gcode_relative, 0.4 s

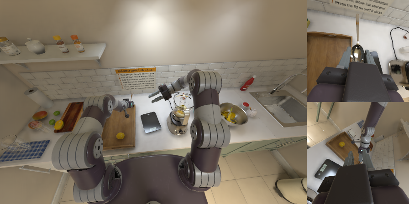R 476 -42 1361, -12 89 -44, 47 45 76, 30. L 612 137 1170, 68 -18 -71, -15 -98 11, 42. Base. Head -6 49. Camera 21 -8 1861, 65 -6 -76, -10 -100 0

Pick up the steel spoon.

T1 G91 G1 X9.9 Y20.9 Z-32.3
T2 G91 G1 X-41.1 Y-3.0 Z10.9 A-7.7 B0.3 C-10.4 S36.0
